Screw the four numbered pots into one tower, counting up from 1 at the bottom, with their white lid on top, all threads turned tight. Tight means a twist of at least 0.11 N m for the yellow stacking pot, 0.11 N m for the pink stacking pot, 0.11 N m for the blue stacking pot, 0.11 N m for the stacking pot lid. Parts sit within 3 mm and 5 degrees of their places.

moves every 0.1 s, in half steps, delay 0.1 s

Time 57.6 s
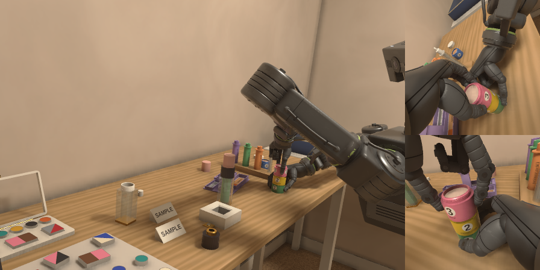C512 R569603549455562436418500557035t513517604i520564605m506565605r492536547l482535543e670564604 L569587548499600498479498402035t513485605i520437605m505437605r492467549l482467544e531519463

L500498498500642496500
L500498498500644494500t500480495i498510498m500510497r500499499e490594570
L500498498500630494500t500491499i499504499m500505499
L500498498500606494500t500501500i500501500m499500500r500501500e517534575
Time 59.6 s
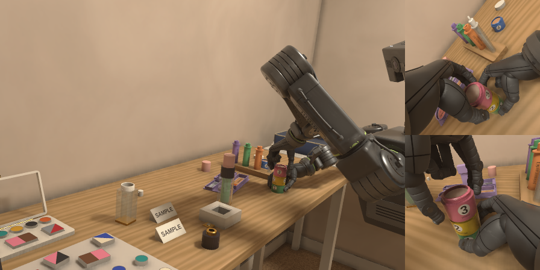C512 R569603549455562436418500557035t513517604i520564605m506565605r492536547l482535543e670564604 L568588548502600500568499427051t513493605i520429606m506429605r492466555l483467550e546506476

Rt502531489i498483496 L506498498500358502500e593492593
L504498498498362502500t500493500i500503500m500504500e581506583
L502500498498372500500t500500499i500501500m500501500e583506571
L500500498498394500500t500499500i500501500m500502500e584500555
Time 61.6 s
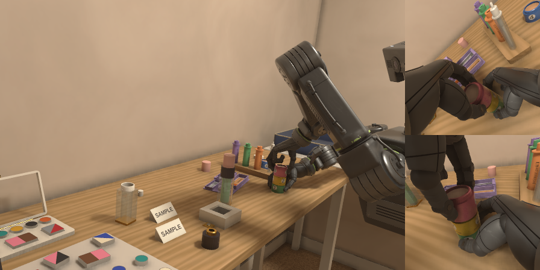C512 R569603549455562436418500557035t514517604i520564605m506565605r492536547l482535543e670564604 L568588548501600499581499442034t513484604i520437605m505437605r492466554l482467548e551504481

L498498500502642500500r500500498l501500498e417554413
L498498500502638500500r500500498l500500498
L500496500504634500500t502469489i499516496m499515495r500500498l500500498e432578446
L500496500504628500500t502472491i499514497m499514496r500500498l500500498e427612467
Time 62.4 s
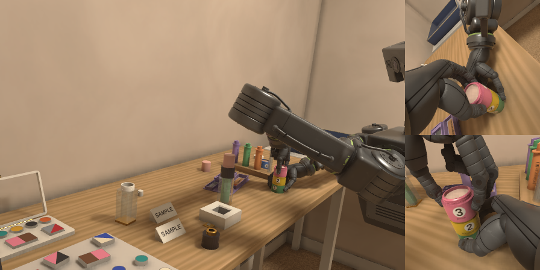C512 R569603549455562436418500557035t514517604i520564605m506565605r492536547l482535543e670564604 L568588548498600499444498417035t513484605i520437605m505437605r492466549l482467544e525531463

L502498498500630496500t500490498i500505499m500505499r500499500
L502498498500606496500t499500500i501500500m501500500r501501501l500501501e517532575
L502498498500556496500t500501500i500499500m500499500
L504498498500500498500t500501500i500499500m500498500
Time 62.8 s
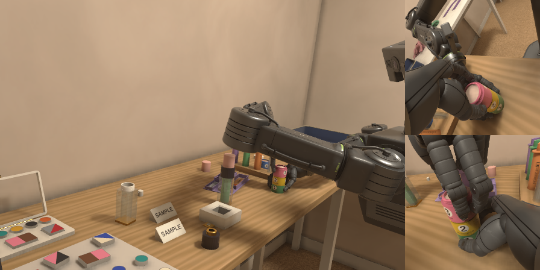C512 R569603549455562436418500557035t514517604i520564605m506565605r492536547l482535543e670564604 L568588548499600500403499475037t513485605i521436605m505436605r492466548l482466544e525543474

L504498498500442500500t500501500i500498500m500498500
L504498498500400502500t500503500i500496500m500496500e492454436
L502498498500374500500t500509499i499493500m500493500r500500502l500500501
L500496498502362498500t500507500i499495500m500495500r499499504e520394435
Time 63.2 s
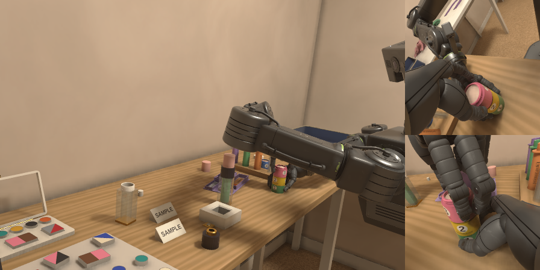C512 R569603549455562436418500557035t514517604i520564605m506565605r492536547l482535543e670564604 L568588548499600499409499460042t513488605i521433605m505433605r493467549l482467544e524541471

L498496498502362498500t500504500m500498500r499500504l500500503
L498496498502368498500t500499500l500500503
L500498498502372498500r500500502e568382508
L500498498502370498500r500500502
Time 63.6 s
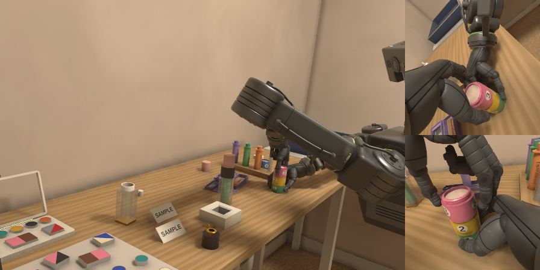C512 R569603549455562436418500557035t514517604i520564605m506565605r492536547l482535543e670564604 L568588548499600498462498407053t513494605i520429605m505429605r492467553l482467547e529522463

Rt503531489m498485497 L502498500504364500500l500500501
L502498500504360502500l500500501
L502496500504356502500r500500501l500500501e579454591
L504498500502356504500
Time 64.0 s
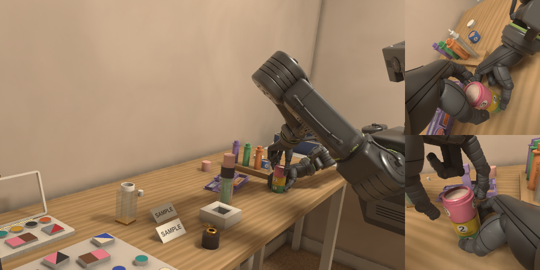C512 R569603549455562436418499557035t514517604i520564605m506565605r492536547l482535543e670564604 L568588548501600498535498406051t513493604i520429605m505429605r492467555l482467549e540509469

L504498500500356504500l501500501e604464602
L506500498498358502500e612472598
L504498498500360502500t500497500i500501500m500501500e589496591
L504498498498362502500t500490500i500504500m500505499r500500499l500500499e581506581
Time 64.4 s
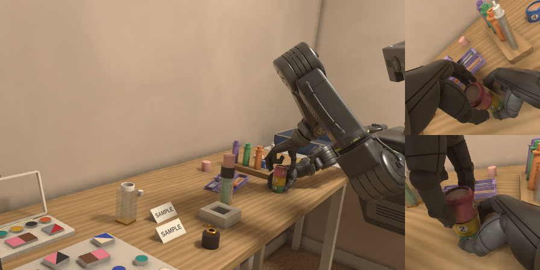C512 R569603549455562436418499557035t514517604i520564605m506565605r492536547l482535543e670564604 L568588548502600500592499461051t513493604i520429605m505429605r492467556l482467550e555503485

L502500498498374502500t500497500m500504500r500499500l500500501e582506569
L500500498498396500500t500491499i500505499m500505499r500500499l500501500e586498553
L500498498500426500500t500502500i500501500m500500501r500500501l500500501e571496536
L500498498500456500500m500499500
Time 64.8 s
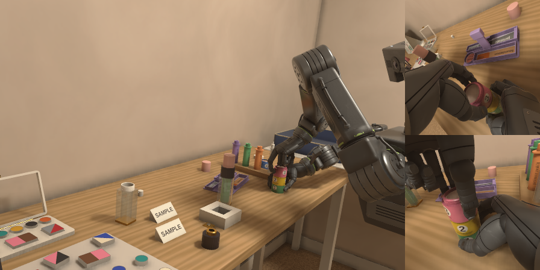C512 R569603549455562436418499557035t514517604i520564605m506565605r492536547l482535543e670564604 L568588548501600500595499532041t513487604i520433605m505433605r492466555l482467550e569503496

hold
hold
hold
Lr500500499
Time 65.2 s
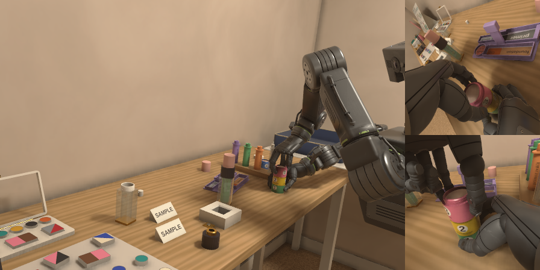C512 R569603549455562436418499557035t514517604i520564605m506565605r492536547l482535543e670564604 L568588548500600500587499549043t513488604i520433605m505432605r492466556l482467550e574503498

L500498498500504500500t500498500i500502500m500502500
L500500498500520500500t500495500i500505500m500505500e484500495
L502500498500542500500i500505500e463502485
L504500496500574500500t500495500i500505500m500505500e427510471
L504500498500602500500i500503500m500502500e430498452
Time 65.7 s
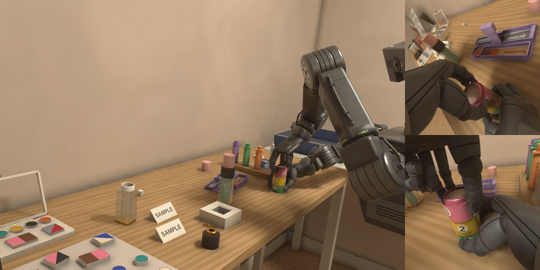C512 R569603549455562436418499557035t514517604i520564605m506565605r492536547l482535543e670564604 L568588548500600500591500541038t513486605i520435605m505436605r492466555l482467550e572502498

L502500498502622500500t501482496i499509498m500508498r500500498l500500498
L500500498502634500500t502470490i498515496m500514495
L500498496500640500500t502467488i498517495m500516494r500500497l501500498e397518414
L498498498500642500500t502467488i498519495m500517494l501500498
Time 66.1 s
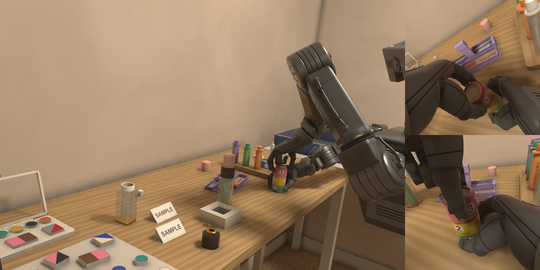C512 R569603549455562436418499557035t514517604i520564605m506565605r492536547l482535543e670565604 L568588548501600500598499480035t513484604i520436605m505436605r492466554l482467549e560502489

L496498500502642500500r500500498
L496498500502642500500r500500498l500500498
L496498500502640500500t503468489r500500498l500500498e417552411
L498498500502640500500t503470490i499517496m500516495r500500498
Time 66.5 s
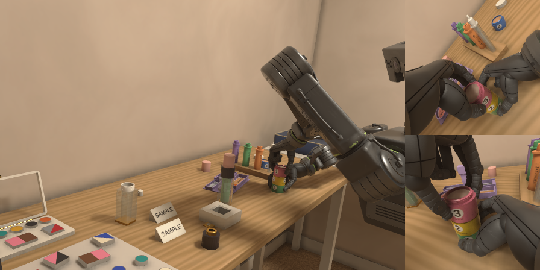C512 R569603549455562436418499557035t514517604i520564605m506565605r492536547l482535543e670564604 L568588548501600499553498415034t513484604i520437605m505437605r492467551l483467547e542508474

L500496502502636500500t502471490i499516496m500515495r500500498l500500498e428584446
L500496500504632498500t502473492i498515497m500514496r500499498e417628463
L500498498504632498500t502474492i498514497m499513496l500499498
L500498496504638498500t502475493
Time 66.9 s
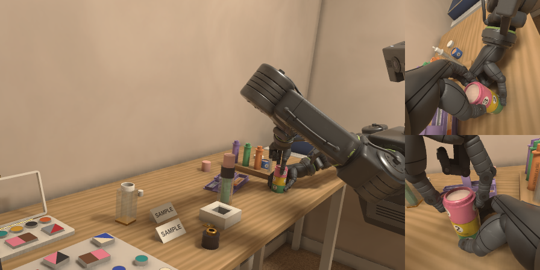C512 R569603549455562436418499557035t514517604i520564605m506565605r492536547l482535543e670564604 L569588548499600497479497402034t513484604i521437605m506437605r492466549l482467544e530520464

L502498496502642498500t502476493r499499499
L502498498502644498500t502478495i498512498m500511497e492592568
L502500500502630496500t501490498i499505499m500505499r500499500e509558578
L500500500502606496500t500500499i500499500m500499500r501501501e519524573
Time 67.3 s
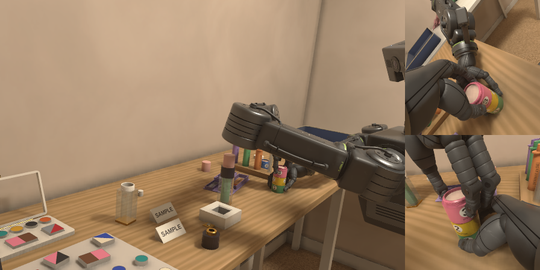C512 R569603549455562436418499557035t514517604i520564605m506565605r492536547l482535543e670564604 L568588548498600498417498445035t513484605i520437605m505437605r491465548l482466543e523541468

L502498500502556498500t500501500
L502498498502500500500t500501500i500498500m500498500
L502498498500442500500t500501500i500498500m500498500e493474460
L502498496500400500500t500503500i500496500m500496500
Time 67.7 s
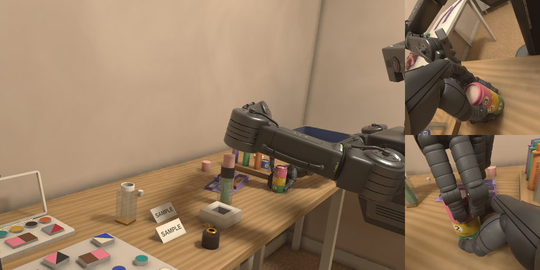C512 R569603549455562436418499557035t514517604i520564605m506565605r492536547l482535543e670564604 L568588548500600500401500483039t513487604i520435605m504435605r492466549l482466543e525544476

Rt502531489m499485496 L500498498500374500500t500509500i500493500m500493500r500500502l500500502e499424422
L500496498502362500500t500506500i500496500m501495500r499499504l500501503
L500496498502364500500t500503500m501498500r499500504l500501505
L500496498504372498500
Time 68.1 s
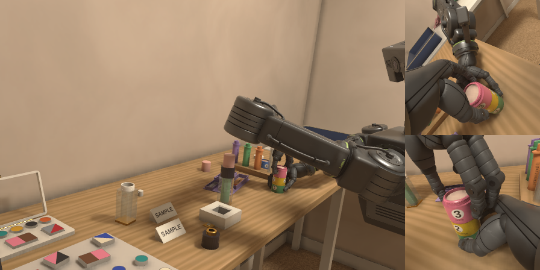C512 R569603549455562436418499557035t514517604i520564605m506565605r492536547l482535543e670564604 L568589548499600498430498428052t513493604i520429605m505429605r492466550l482466545e525533465

L500498498504376498500r500500502l500500503e568382506
L500498500502376498500r500500502e559420526
L500498500502370500500
L500498500502364502500r500500502
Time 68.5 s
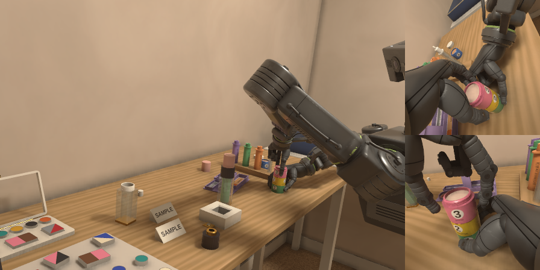C512 R569603549455562436418499557035t513517604i520564605m506565605r492536547l482535543e670564604 L568588548500600498495498400052t513493604i520429605m505429605r492466554l482467549e535514464

L502496500504358502500l501500501e573454587
L504498500504356502500
L506498500502356504500e602462602
L506500498500358502500e614468600
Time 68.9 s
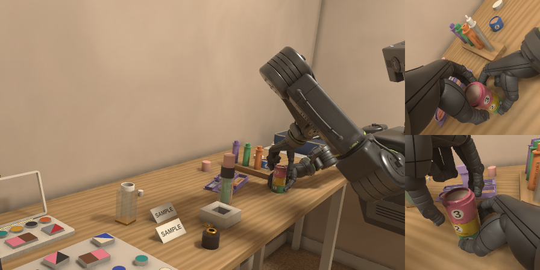C512 R569603549455562436418499557035t513517604i520564605m506565605r492536547l482535543e670564604 L568588548502600499566498425052t513493604i520429605m505429605r492466556l482467550e545506476

L506498498498360502500t500499500m500501500
L504498498498362502500t500491500i500504500m500504499r500500499l500500499
L502500498498370502500t500496500i500503500m500503500l500501500e583506573
L502500498498390500500t500493500i500504500m500504500e584500557
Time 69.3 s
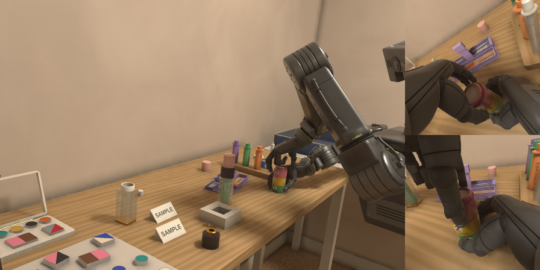C512 R569603549455562436418499557035t513517604i520564605m506565605r492536547l482535543e670564604 L568588548501600501600499495048t513491605i520430605m505430605r492466556l482467550e561503491

L502498498500424500500t500501500i500501500m500500501e571496536
L502498498500476500500t500496500i500505500m500505500e526498511
L502500496500526500500t500496500i500505500m500505500r500500501e476504491
L502500496500574500500i500505500m500506500l500499500e429512470
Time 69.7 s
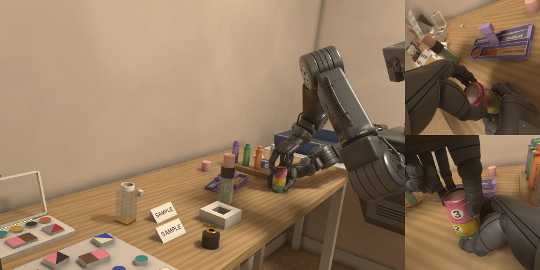C512 R569603549455562436418499557035t513517604i520564605m506565605r492536547l482535543e670565604 L568588548500600501590500543041t513487605i520434605m505433606r492466555l482468550e572503498

L502500498500604500500t500492499m500504499r500501500e432496452
L502500498500624500500t501479495i499510498m500509497r500500498l500500498
L502500498500632500500t502468489i498516496m499515494l500500498
L500500496500636500500t502467488i498517496m499516494r500500497l501500498e401518415
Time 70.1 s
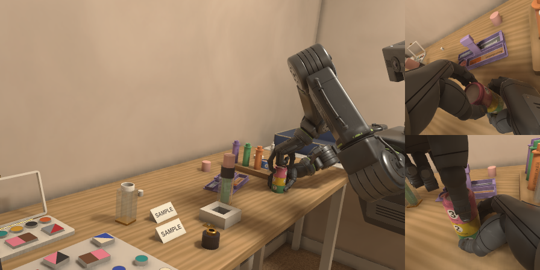C512 R569603549455562436418499557035t513517604i520564605m506565605r492536547l482535543e670564604 L568588548500600500600500495036t513485605i520436605m505436605r492467555l482467550e562502491

L498498496502636500500t502466487i498518495m500517494l501499498
L496498498502636500500t502467488r500500498
L496498500502632500500r500500498l500500498
L496498500502620500500r500500498l500500498
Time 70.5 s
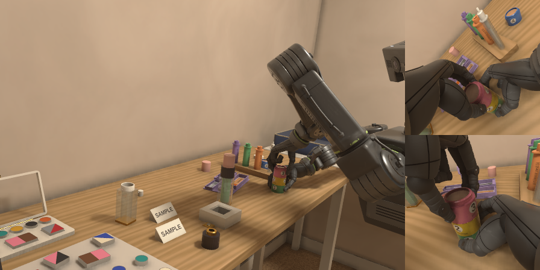C512 R569603549455562436418499557035t514517604i520564605m506565605r492536547l482535543e670564604 L568589548501600499568499427034t513484604i520437605m505437605r492466552l483466547e546506477

L498498500502604500500e446540438
L498498500502590500500i498518496r500500498l500500498
L500498500502582500500
L500498500502578500500
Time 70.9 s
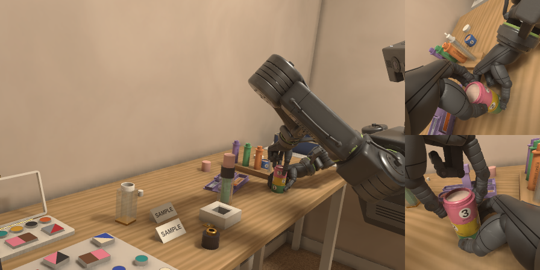C512 R569603549454562436418499557035t514517604i520564605m506565605r492536547l482535543e670565604 L568589548500600499512499401034t515484605i520437605m505437605r492467550l482466545e536513466

L500498500502572500500t498466488m500516495r500499498l500499499
L502498498502558500500
L502498498502544500500
L502498498502534500500t496466487r500499499l500499499
